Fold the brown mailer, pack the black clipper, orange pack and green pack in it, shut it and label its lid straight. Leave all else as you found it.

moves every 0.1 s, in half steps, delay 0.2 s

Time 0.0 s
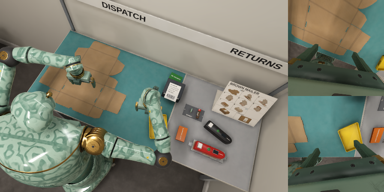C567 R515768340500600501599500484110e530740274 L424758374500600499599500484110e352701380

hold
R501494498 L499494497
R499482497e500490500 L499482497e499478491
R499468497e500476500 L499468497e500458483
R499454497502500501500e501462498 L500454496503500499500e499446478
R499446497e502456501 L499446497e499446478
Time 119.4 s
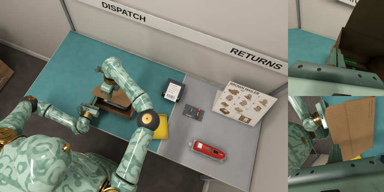C567 R462743350487594469537534587000e511689305 L440777369531508595595494469002e358752340

R486560474
R493566485
R499568497
R507566511
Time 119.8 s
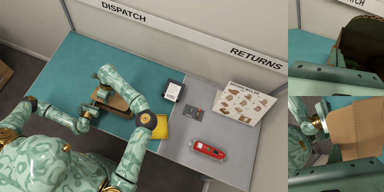C567 R458755346487594468537534586000e509696307 L440777369531507595595494469002e359752340

R512558515
R524536492
R540516461
R550502446
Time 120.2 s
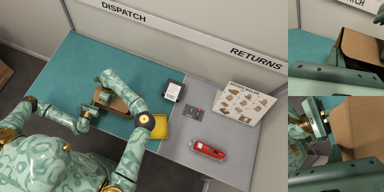C567 R459767348487594468536535586000e508705307 L440777369531507595595494469002e359752340

R547498447
R530498466
L498500499501500498514
hold
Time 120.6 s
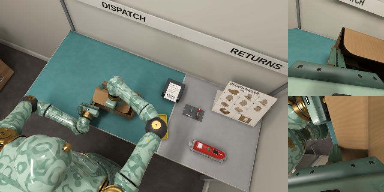C567 R468768338486594469537534587000e520705301 L440777369531508595595494469002e359752340

hold
hold
L498498493500502500497
L487496465499504502500
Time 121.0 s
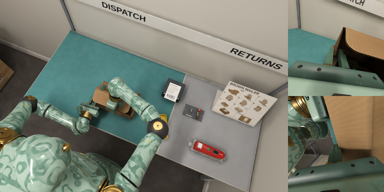C567 R468768337487594468537534587000e522705300 L440777369531508595595494469016e358752340

L477494442497508503500
L475496457492518510500e463480508
L480500486488526515496e458444533
L485502507486530516500e456426543
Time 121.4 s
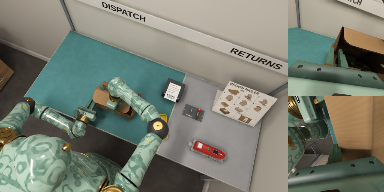C567 R468768337487594468537534587000e522705300 L437776361536510593593495465013e355753339

L486502510486530516500e456422539
L485500507486530516500e454420532
L483500505486530516500e455418524
L482502504486530516500
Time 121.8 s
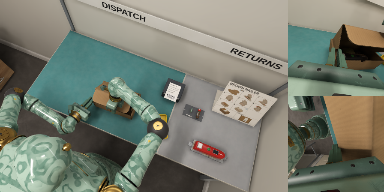C567 R468768337487594468537534586000e522705300 L433777361552524582584501446009e346740346

L481502506485530518503
L482502504485530518503
L482502504485530518488e447442489
L480502503485530518500e446452480
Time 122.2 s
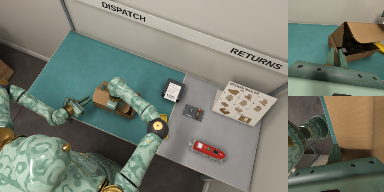C567 R468768337487594468537534586000e522705300 L429777362565539566570503429012e336723349

L482502504486530516500e454456481
L498506506486528514500e481468493
L520510510488522510500
L544516514493512506500
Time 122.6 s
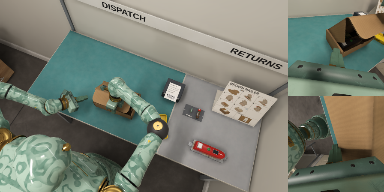C567 R468768337487594468537534587000e522705300 L426778363571553546553502415000e326712346

L557520513497504503500
L543524505
L516526497500500500500
L501518496
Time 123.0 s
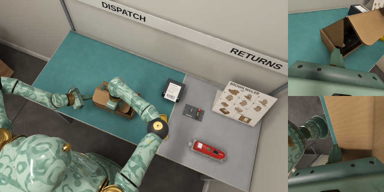C567 R468768337487594468537534586000e522705300 L435781365573557538546500411000e333711351

hold
hold
hold
R509520505512496496500 L499510497
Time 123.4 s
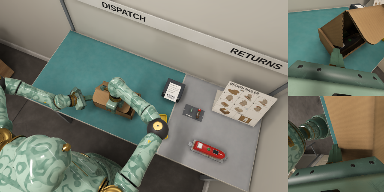C567 R468768337487594468537534587000e522705300 L436784365573557538546500411000e335714352

R515540512525492490500 L499512497
R517550517532490488500
R516548521532492488500 L498512499
R514546526532498488500
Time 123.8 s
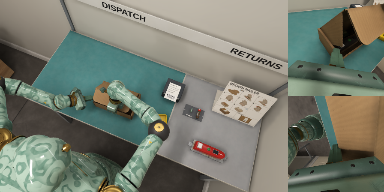C567 R470773339492597479535522591000e523707299 L436784365573556538546500411000e335714351

R511544528532500488500
R510532525534500489500
R509522521532500488500
R507524515522500493500
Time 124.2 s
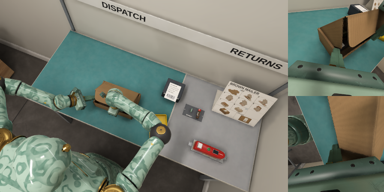C567 R472782343501600503533497594000e526712297 L436784365573556538546500411000e335715351

R504528508510500497500 L497510501
R503522503503500499500 L490496505499496504500
L485480512498494506500
L488470526495500513500
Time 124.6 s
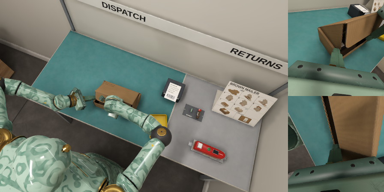C567 R473786346506598517533482593000e527716295 L435784365573556538546500411000e335715351

L497468531492510523500e521418518
R502512501 L505470534490516528500e543402522
L507470533489518530500e559392520
Re497506501 L505470534489516530500e574380513
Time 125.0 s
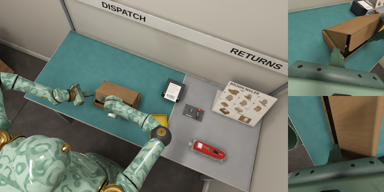C567 R473786346506598518533481593000e527716295 L434778369567566533543501410000e336705353

L502470535490516528500e584382503
L502472535490512526500e565414496
L504472529492510521500e547446494
L505476521493510519500e532466495
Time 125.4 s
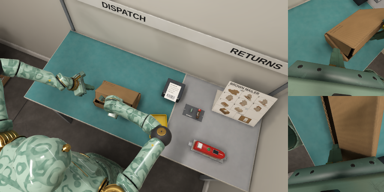C567 R473786346506598517533481593000e527715295 L434772376556580520532502405000e350682356

L526474505495508513500
L558472487495504507500e537498505
L569490474497502503500e538520512
L564518470e539538516
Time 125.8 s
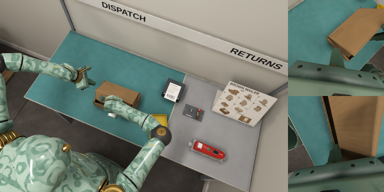C567 R473786346506598517533481593000e527715295 L438766379548587513526501403000e358673355

L541542470e523550517
Re498510499 L514554473e501560515
R501506498 L498550478e487558512
R500496496 L495532490e485542507
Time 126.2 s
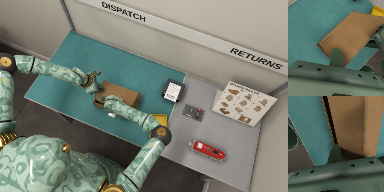C567 R473786346506598517533482593000e527715295 L449770373547588512525500403000e365680358

R494484481 L498526495e490534505
R487472461 L496538492e492548505
R495454462503500499500 L495548490e492554505
R516436485508500496510 L496546494e497542503
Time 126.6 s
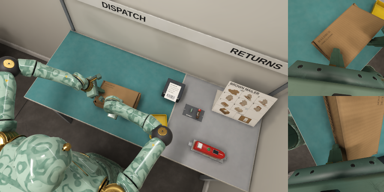C567 R473784343506598517533482593000e527715295 L449777370547588512525500403000e363689359

R547444507517502494508 L497534497
R570472518527502491500
R584494521533502487503 L498492499
R587500519535502485506 L498472499
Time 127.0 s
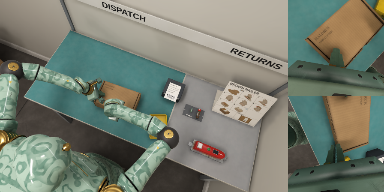C567 R478773341509596526533472590006e533707292 L448785369547587512525500403000e362698360

R586500521535502485500 L504462501502506505500
R585500519533500487504 L511470504505514515500e523478500
R587500519533500487500 L516478508507522522500e538486501
R587500519535502487503e533516440 L518482509506524524500
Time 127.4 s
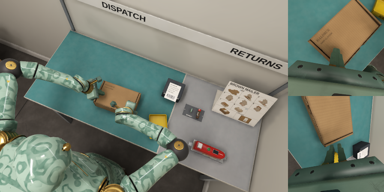C567 R496773346519585549530448580017e543710280 L448780369545588512522502402000e362694360

R586498521535502487500 L516480508508524524500
R585496519535502487504 L516480508508524524500
R585496519537502486500 L516480508508526524500
R585496519537502486503 L516480508507524522500
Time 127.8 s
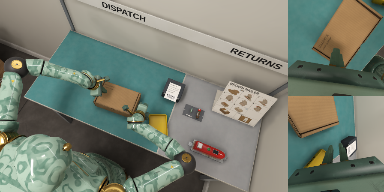C567 R514773350526569567524428565024e550714267 L452776371531595510504509400000e371690360

R585496519535502487500 L516480508507524522500
R584494516535502487504e508514462 L515478510508524524500
R584496516535502485500e503518469 L516478508508524524500
R584496516535502485500e501520475 L516478508509524522500
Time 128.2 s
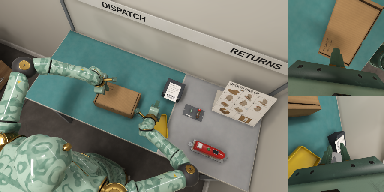C567 R532772354533547582518412544031e554718256 L455772373517598510483513402000e381687359

R562496510525500490500 L512484507505518517500
R528496504512500496500
hold
R497498501
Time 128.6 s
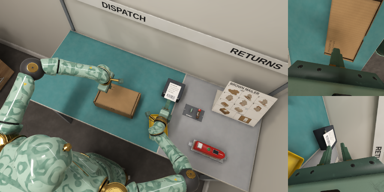C567 R547771357536527589510404525030e554721251 L459768375505599512467513407000e390685356

L498500499502500501500
hold
R500508500
R502538505
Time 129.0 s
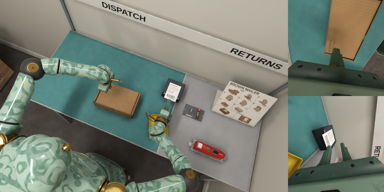C567 R547771357537526589510404524030e554722251 L458768375504599513467514407000e391685356

R506568513500500500495
R511566528
R516546538500502500491
R518526543
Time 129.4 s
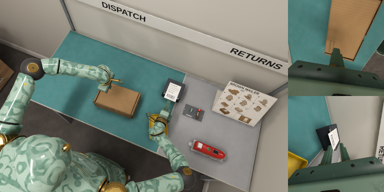C567 R548781359537526589510404524025e552726253 L458768375504599513467514407000e391685356

R516514538500500500500e484504537
R509504522
hold
hold
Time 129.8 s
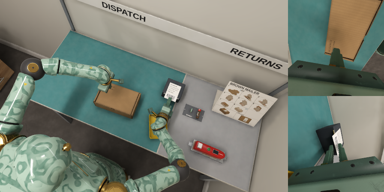C567 R552786368537526589510403524016e548730261 L458768375504599513467514407000e391685356

R501498498500500500484
hold
hold
R498502499
hold
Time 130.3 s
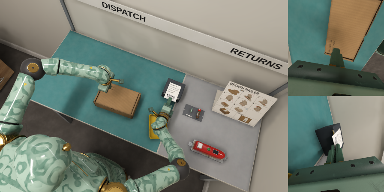C567 R552786368537526589510403524002e547730262 L458768375504599513467514407000e391685356

hold
hold
hold
R498502499
R497488497
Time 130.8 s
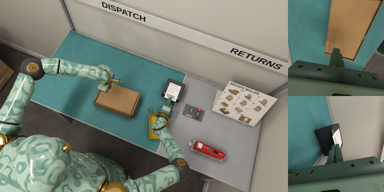C567 R552785368537525589509403523001e547730262 L458768375504599513467514407000e391685356

R495468492
R490450481
R490436475
R489434472
